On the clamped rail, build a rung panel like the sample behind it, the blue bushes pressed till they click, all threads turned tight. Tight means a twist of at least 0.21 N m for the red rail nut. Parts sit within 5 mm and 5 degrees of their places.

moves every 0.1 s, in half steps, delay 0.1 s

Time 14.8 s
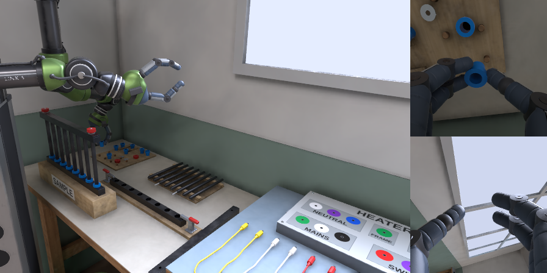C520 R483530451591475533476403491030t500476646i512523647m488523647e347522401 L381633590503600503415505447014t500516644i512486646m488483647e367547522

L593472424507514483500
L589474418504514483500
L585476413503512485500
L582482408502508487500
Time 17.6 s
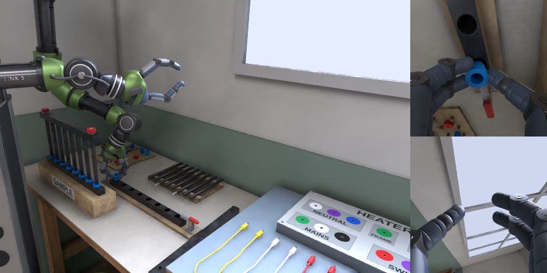C520 R483531451591475533476403491030t500476646i512523647m488523647e347522401 L417640516496598521414507450014t500517645i512486645m488484646e359546528

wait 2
L498500499
L498502499
L498504499
L500506500
L501504498
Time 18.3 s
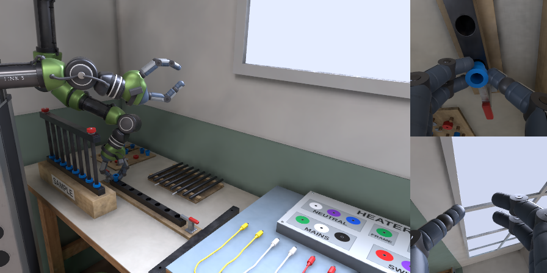C520 R483531451591475533476403491030t500476646i512523647m488523647e347522401 L417641516496598521414507450014t500517645i512486645m488484646e359546528

L502502497
L501502496
L501502496
L502504497498500499500
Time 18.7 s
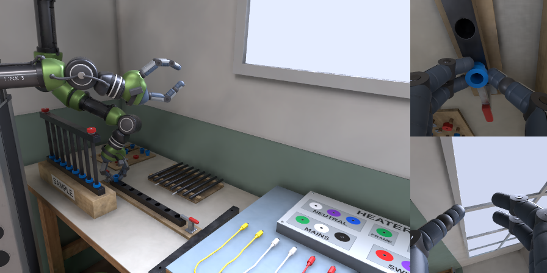C520 R483531451591475533476403491030t500476646i512523647m488523647e347522401 L417641515496598521414507450014t500517645i512486645m488484646e360546528

L501504498495500497500
L499504502492500494500
L497504505487500491500t500480491i500515494m500519492
L495506507484500488500t500477489i500517492m500521491
